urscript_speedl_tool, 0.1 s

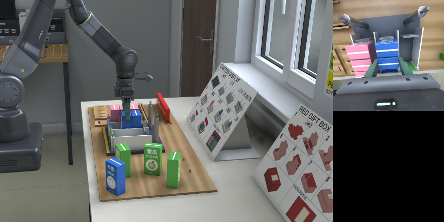R -141 649 1688, 0 100 0, 20 0 -98, 55. Base. Camera 1575, 1 35 94, 100 -2 0

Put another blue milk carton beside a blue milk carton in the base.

speedl(in_tool([0.000, 0.000, 0.000, 0.00, 0.00, 0.00]), a=5)
rq_move(92)
set_base([0.000, 0.000, 0.00])
